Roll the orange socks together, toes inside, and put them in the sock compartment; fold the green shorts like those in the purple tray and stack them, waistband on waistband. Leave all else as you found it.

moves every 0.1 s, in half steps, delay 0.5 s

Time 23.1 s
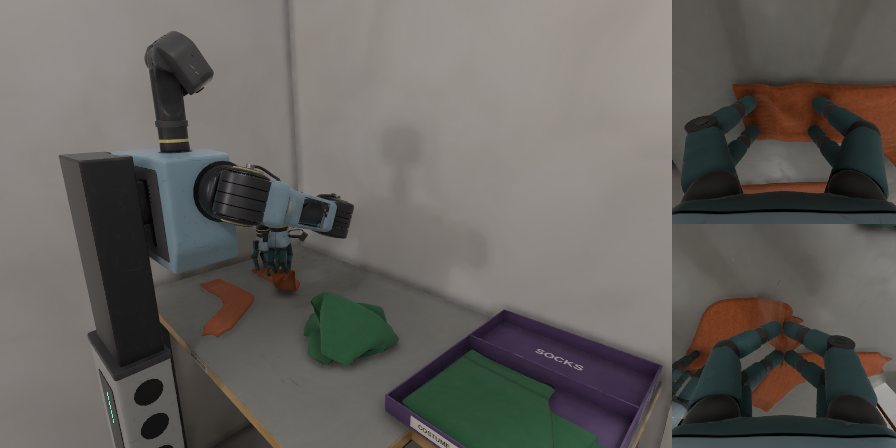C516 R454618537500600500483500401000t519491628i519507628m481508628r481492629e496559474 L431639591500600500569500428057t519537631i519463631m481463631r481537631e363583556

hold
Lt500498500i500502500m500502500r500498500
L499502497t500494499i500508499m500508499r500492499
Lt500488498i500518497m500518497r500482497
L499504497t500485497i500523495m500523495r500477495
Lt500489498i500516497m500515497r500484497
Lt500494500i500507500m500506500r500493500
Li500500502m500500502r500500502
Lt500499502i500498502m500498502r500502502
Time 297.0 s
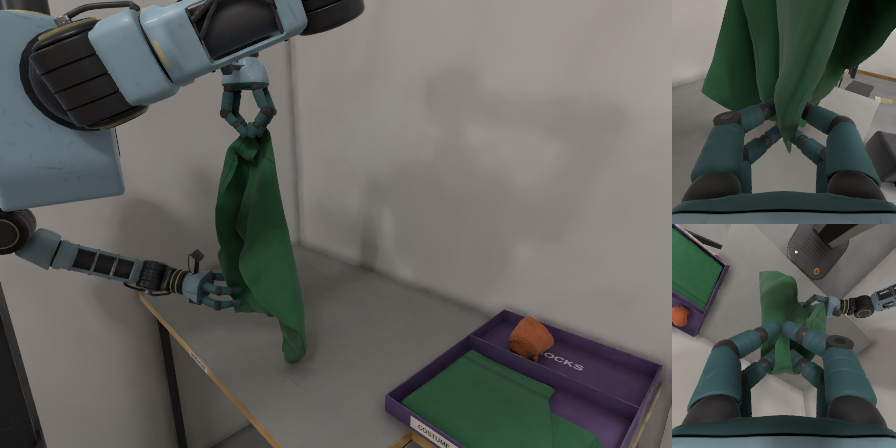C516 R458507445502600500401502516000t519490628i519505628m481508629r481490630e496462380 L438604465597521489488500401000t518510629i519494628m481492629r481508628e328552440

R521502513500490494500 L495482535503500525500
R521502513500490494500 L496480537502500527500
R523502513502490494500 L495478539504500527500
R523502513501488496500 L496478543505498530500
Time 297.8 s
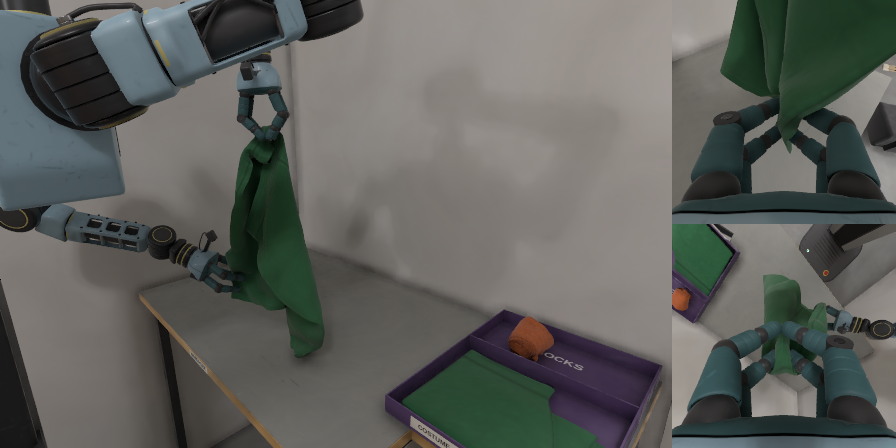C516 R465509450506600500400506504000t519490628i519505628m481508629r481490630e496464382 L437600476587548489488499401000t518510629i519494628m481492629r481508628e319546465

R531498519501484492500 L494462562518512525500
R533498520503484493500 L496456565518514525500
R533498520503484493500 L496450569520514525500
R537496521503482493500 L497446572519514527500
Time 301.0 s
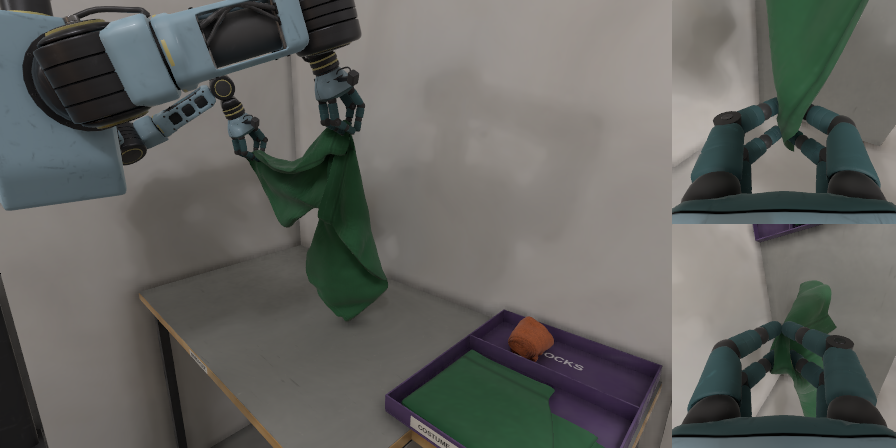C516 R508508478534591525426542447000t519491628i519505628m481508629r481489630e495468388 L438528551530590531437543436000t519510629i519493628m481492629r481508628e357514512

R513496505507492494500 L506442513509502493500
R516496504507492494500t500513494e501498498 L506442513507502492500
R514496503507492494500 L506442511507502492500
R512494503505492493500 L507446509507502492500
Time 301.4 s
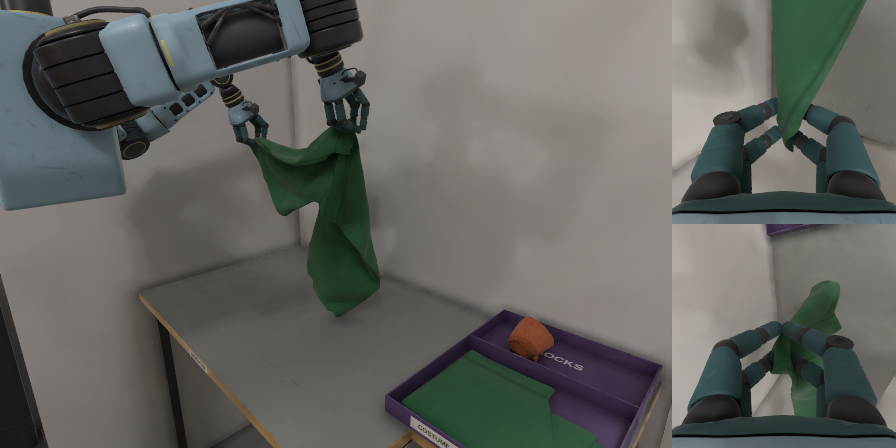C516 R511507480536588530431547444000t519491628i519505628m481508629r481489630e496468387 L440518555535587534438549439000t519510629i519493628m481492629r481508628e358511513

L504464506
R503496499
Rr500525486
hold
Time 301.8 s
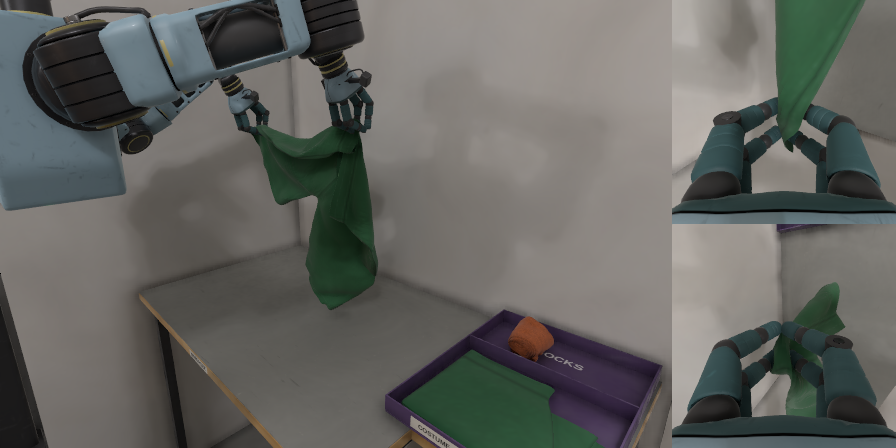C516 R514507481538586534435551443000t519490628i519505628m481508629r481489630e496469386 L441509557539584538440554442000t519510629i519493628m481492629r481508628e361507514

hold
R497498497502500501500
hold
L498496495
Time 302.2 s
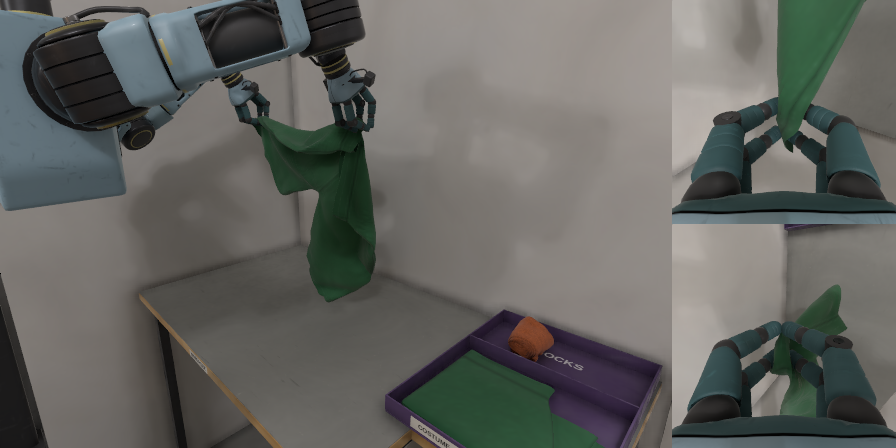C516 R515506482539585536438553442000t519490628i519505628m481508629r481489630e496468385 L442503559541582540441557444000t519510629i519493628m481492629r481508628e362504514

R500498496
L498496495
hold
hold
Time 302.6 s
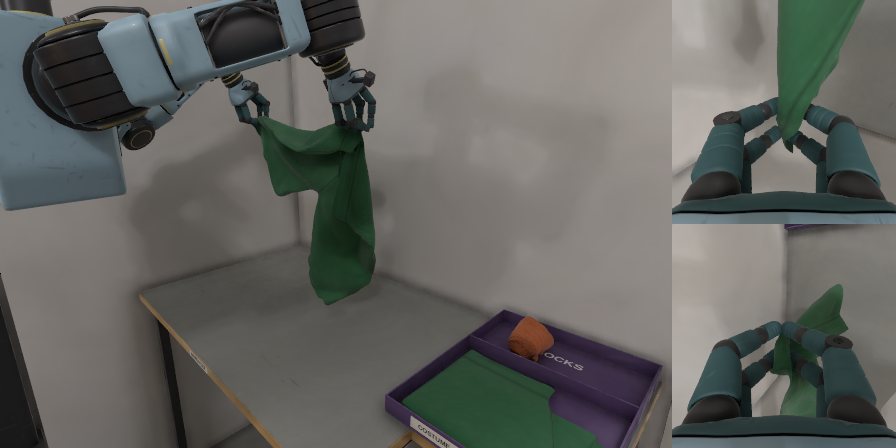C516 R515507482539585537438553442000t519490628i519505628m481508629r481489630e496468385 L442503559542582540441558444000t519510629i519493628m481492629r481508628e362504514

hold
hold
hold
hold
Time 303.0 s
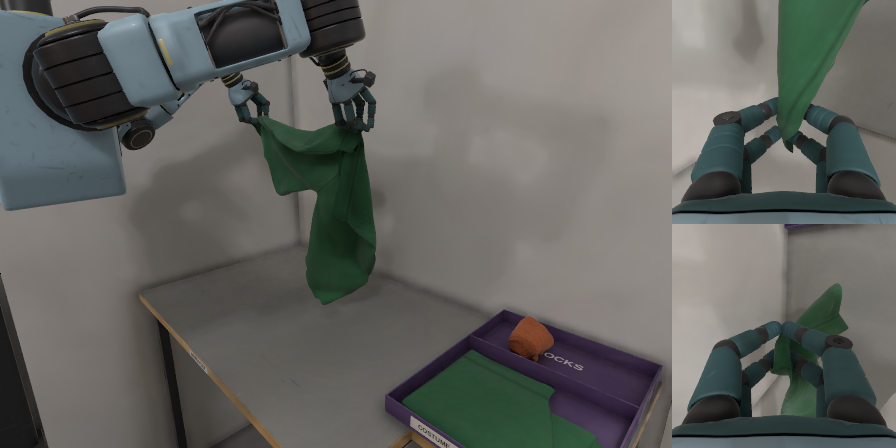C516 R515507482538585537438553442000t519490628i519505628m481508629r481489630e496469385 L442503559542582540441558444000t519510629i519493628m481492629r481508628e362504514

hold
hold
hold
hold
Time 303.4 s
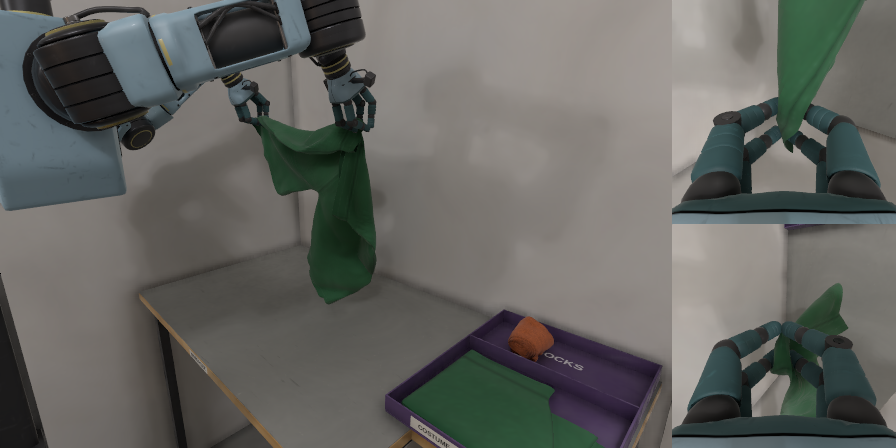C516 R515507482538585537438553442000t519490628i519505628m481508629r481489630e496469385 L442503559542582540441558444000t519510629i519493628m481492629r481508628e362504514

hold
hold
hold
hold
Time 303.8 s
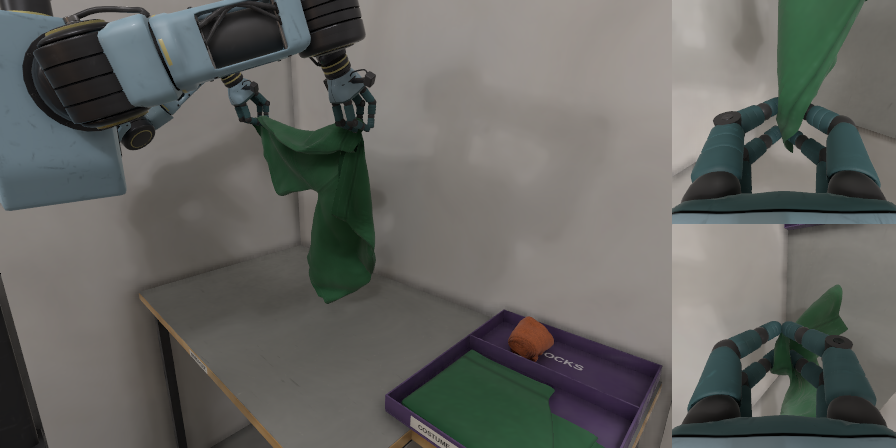C516 R515507482538585537438553442000t519490628i519505628m481508629r481489630e496469385 L442503559542582540441558444000t519510629i519493628m481492629r481508628e362504514

hold
hold
hold
hold
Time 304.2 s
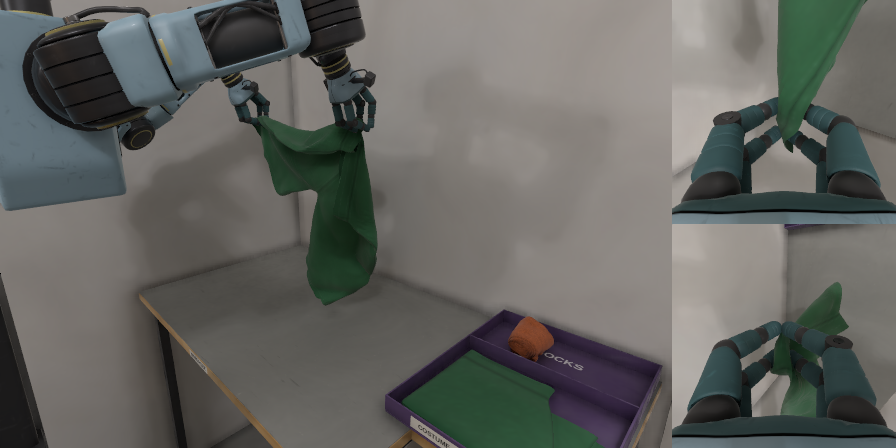C516 R515507482538585537438553442000t519490628i519505628m481508629r481489630e496469385 L442503559542582540441558444000t519510629i519493628m481492629r481508628e362504514

hold
hold
hold
hold
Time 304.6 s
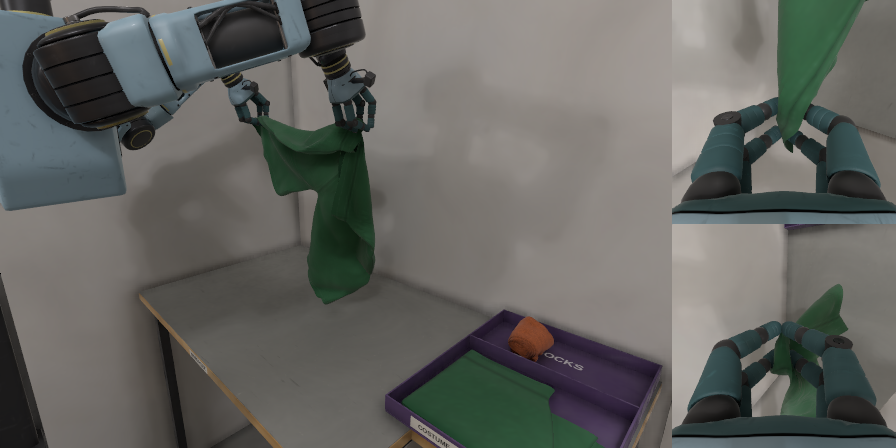C516 R515507482538585537438553442000t519490628i519505628m481508629r481489630e496469385 L442503559542582540441558444000t519510629i519493628m481492629r481508628e362504514

hold
hold
hold
hold
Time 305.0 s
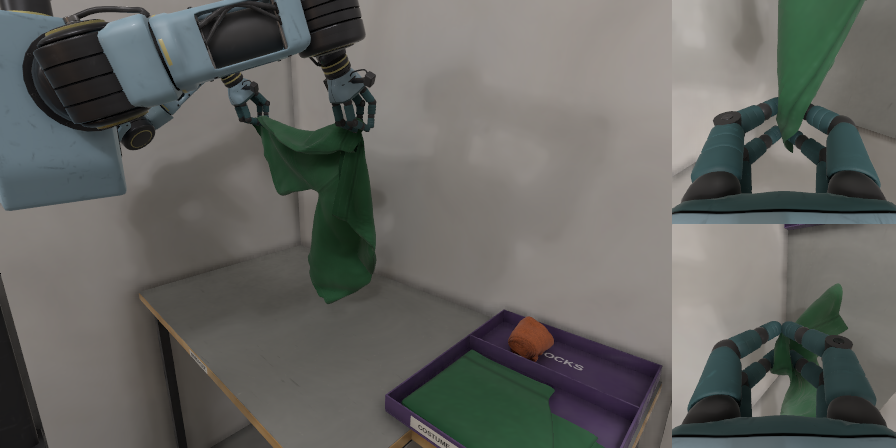C516 R515507482538585537438553442000t519490628i519505628m481508629r481489630e496469385 L442503559542582540441558444000t519510629i519493628m481492629r481508628e362504514

hold
hold
hold
hold
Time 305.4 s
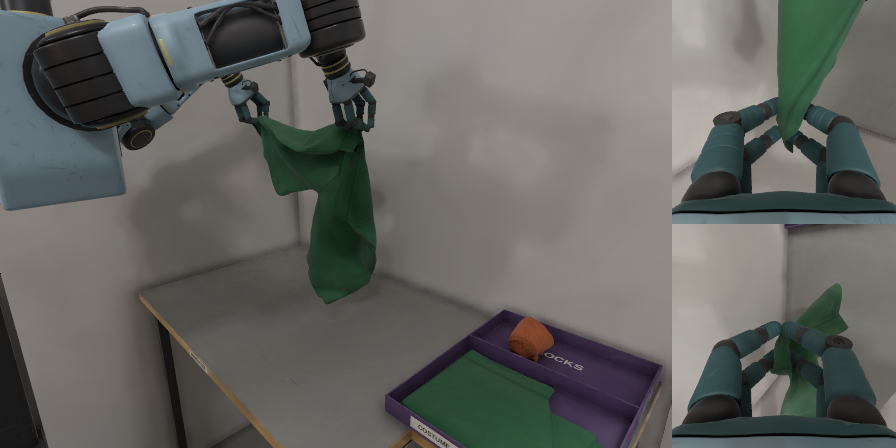C516 R515507482538585537438553442000t519490628i519505628m481508629r481489630e496469385 L442503559542582540441558444000t519510629i519493628m481492629r481508628e362504514

hold
hold
hold
hold
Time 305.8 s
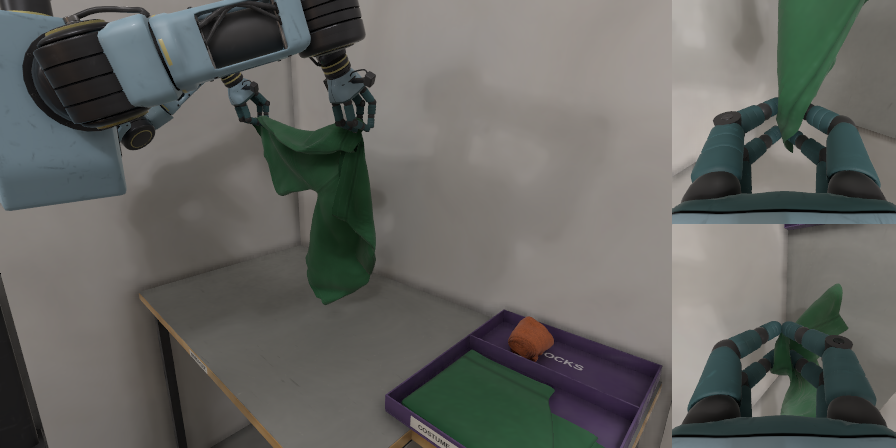C516 R515507482538585537438553442000t519490628i519505628m481508629r481489630e496469385 L442503559542582540441558444000t519510629i519493628m481492629r481508628e362504514

hold
hold
hold
hold
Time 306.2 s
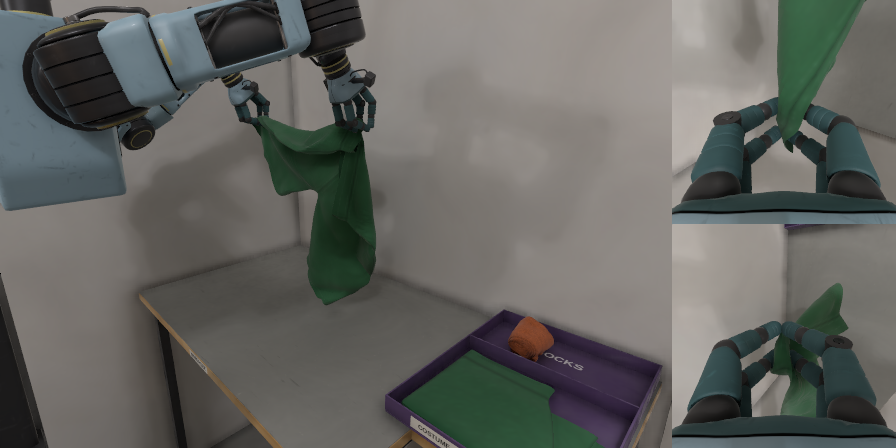C516 R515507482538585537438553442000t519490628i519505628m481508629r481489630e496469385 L442503559542582540441558444000t519510629i519493628m481492629r481508628e362504514

hold
hold
hold
hold
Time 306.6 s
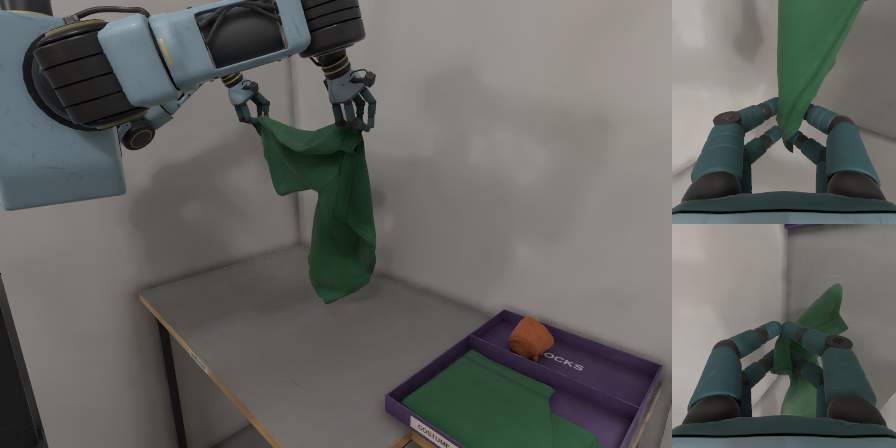C516 R515507482538585537438553442000t519490628i519505628m481508629r481489630e496469385 L442503559542582540441558444000t519510629i519493628m481492629r481508628e362504514

hold
hold
hold
hold
hold
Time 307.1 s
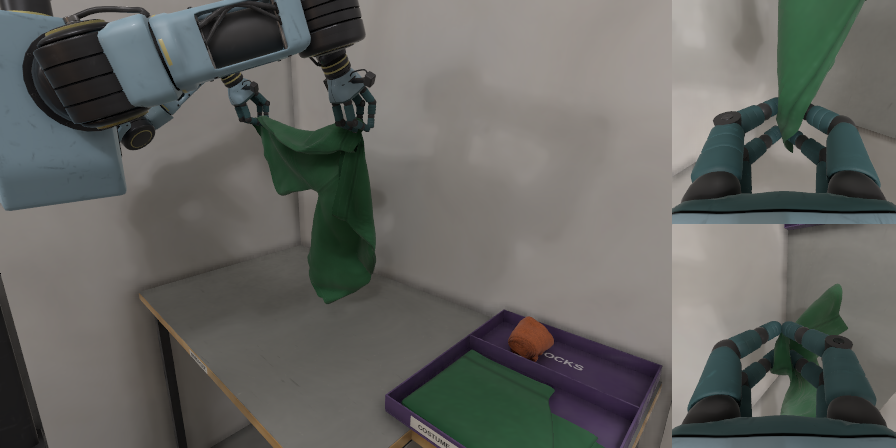C516 R515507482538585537438553442000t519490628i519505628m481508629r481489630e496469385 L442503559542582540441558444000t519510629i519493628m481492629r481508628e362504514

hold
hold
hold
B504500500
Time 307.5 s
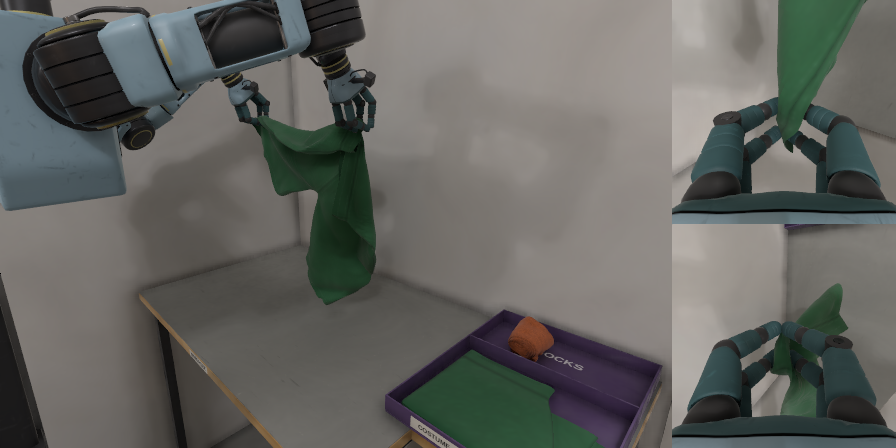C516 R515507482538585537438553442000t519490628i519505628m481508629r481489630e496469385 L442503559542582540441558444000t519510629i519493628m481492629r481508628e362504514

B513500500
B525500500
B535500500
B541500500
B541500500
B536500500
B527500500
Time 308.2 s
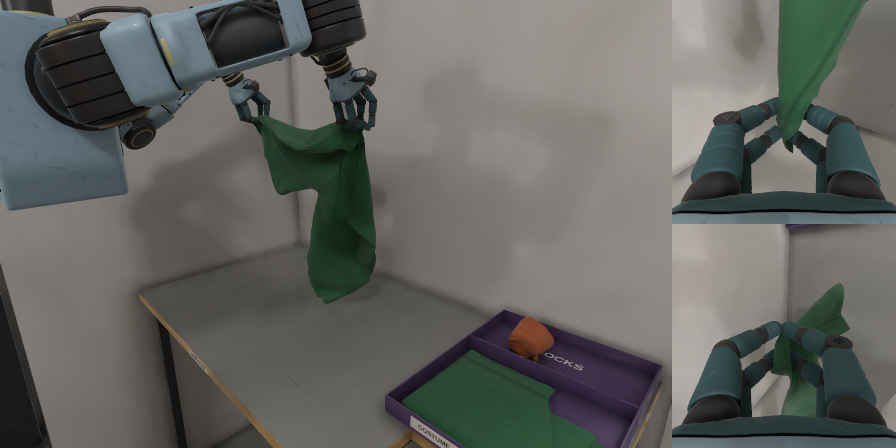C516 R516506483539584537438554442000t519490628i519505628m481508629r481489630e498469387 L443502560542581540441558444000t519510629i519493628m481492629r481508628e364504516

B515500500
hold
hold
hold
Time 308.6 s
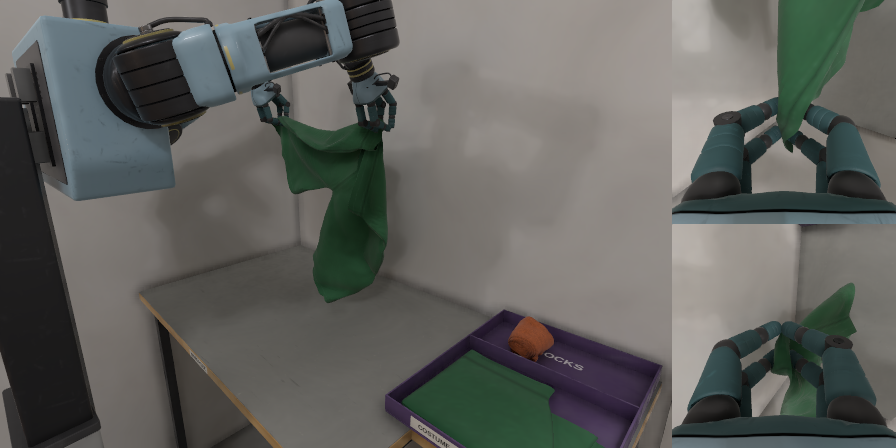C516 R531508497538585536438553442000t519490628i519505628m481508629r481489630e509469398 L458504574541582539440557444000t519510629i519493628m481492629r481508628e376504527

hold
hold
hold
hold
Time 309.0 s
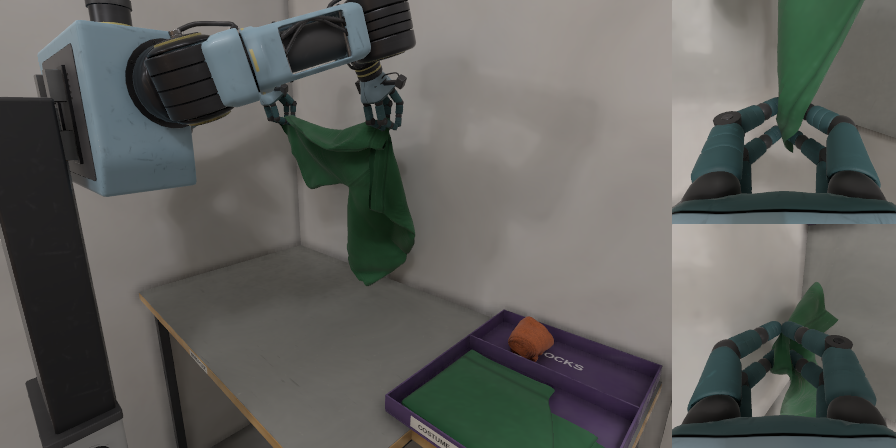C516 R533506500539585537438553442000t519490628i519505628m481508629r481489630e515468402 L460503576542582540441558444000t519510629i519493628m481492629r481508628e380505532

hold
hold
L496496494
hold
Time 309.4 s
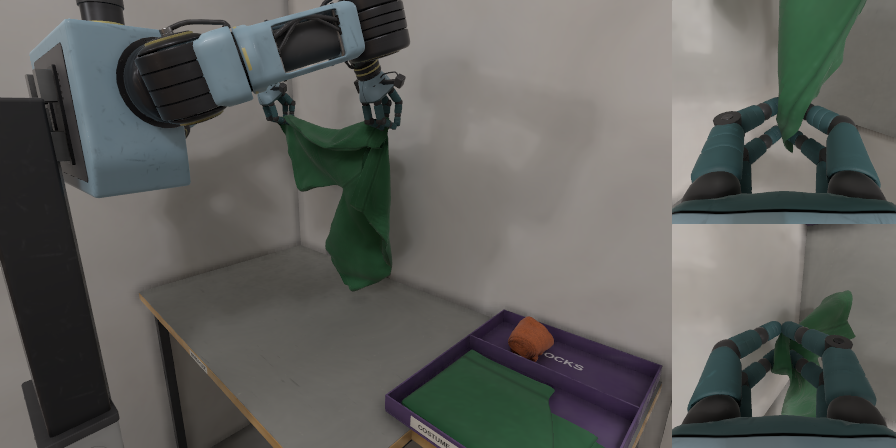C516 R533507500538585537438553442000t519490628i519505628m481508629r481489630e514469403 L460503576542582540441557444000t519510629i519493628m481492629r481508628e380504532

R510500506503500499500 L510500506503500499500
R524502520507500494500 L527500519504500495500
R535504531508500490500 L540500529507500492500
R541508538512500487500 L547498534509500488500
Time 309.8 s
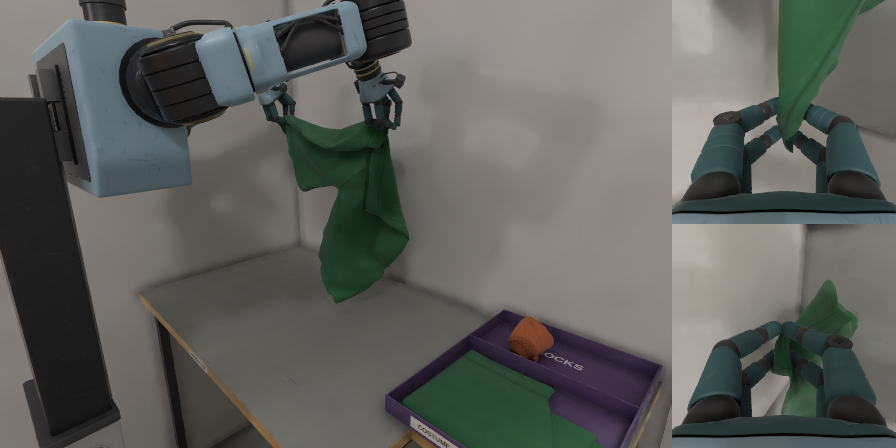C516 R533506499539585537438553442000t519490628i519505628m481508629r481489630e514468402 L460503576542582540441558444000t519510629i519493628m481492629r481508628e380504532

R541510538512500487500 L547500534512500487500
R539512537512500486500 L543498532512500487500
R538516535512500486500 L541500532512500487500
R536522534512498487500 L540502529511498489500
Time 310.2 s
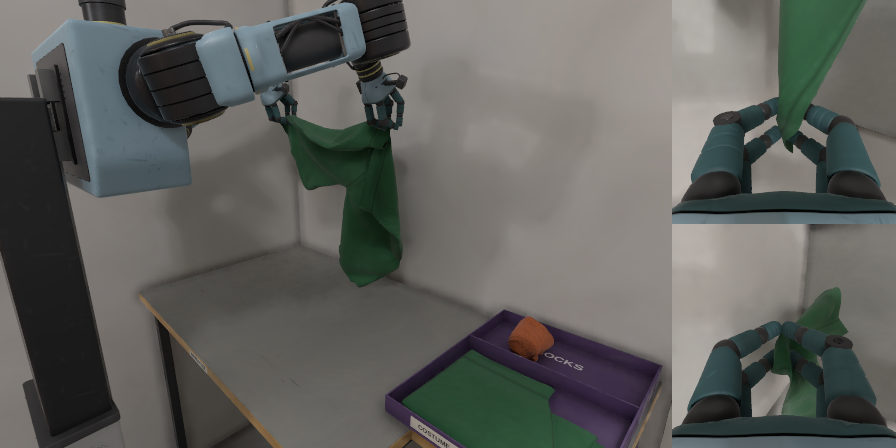C516 R535507502540583538439555443000t519490628i519505628m481508629r481489630e514469403 L462503578543581541441559444000t519510629i519493628m481492629r481508628e381504532

R537530532511496489500 L541510527510496491500
R537540532510496491500 L542518525510496491500
R534550529510496491500 L540526524510494491500
R527558524510496491500 L533532520510494491500
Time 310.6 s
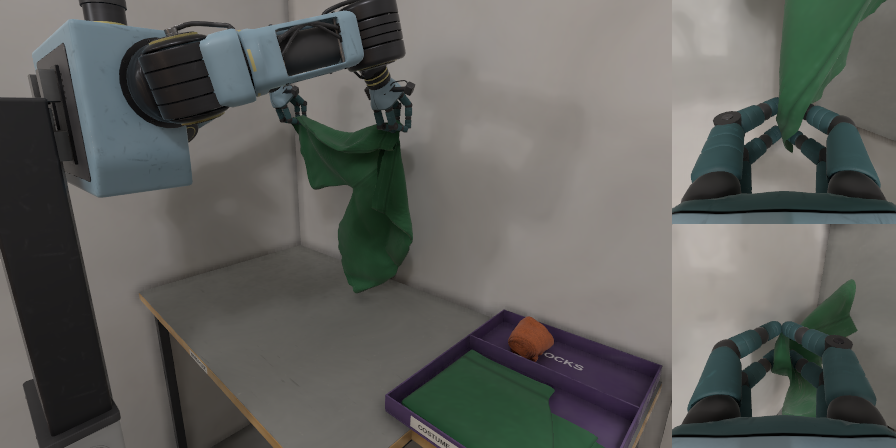C516 R542509509545578543443562446000t519490628i519505628m481508629r481489630e513471408 L470503584547576545445565448000t519510629i519493628m481492629r481507628e386503531

R515562517507496492500 L522536509507494492500
R504562506504494495500 L507540499
R491566494501494498500 L494542487503496497500
R484568485499494502500 L481544477500496500500
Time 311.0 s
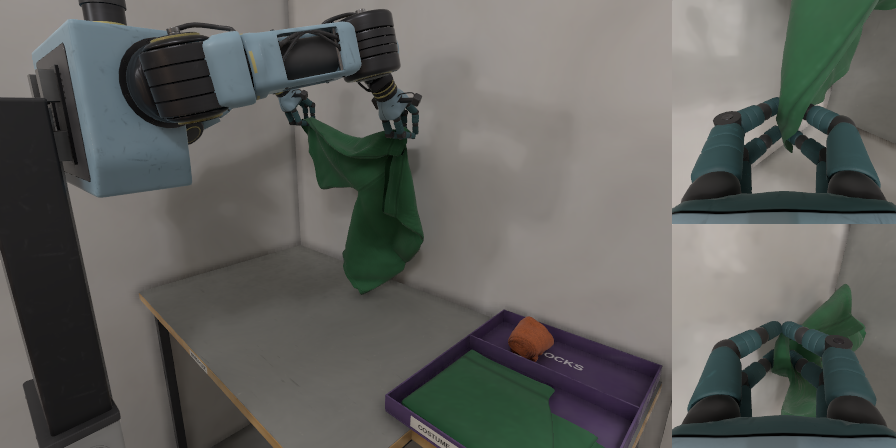C516 R549514515549573547447568449000t519490628i519505628m481508629r481489630e512475411 L477505590550571549449570450000t519510629i519493628m481492629r481507628e390503530

R477572478499494504500 L473548470500496500500
R474574474498494506500 L468550466497496501500
R470574473496494505500 L465554463497496501500
R470574473496496505500e506522491 L464554460497496501500
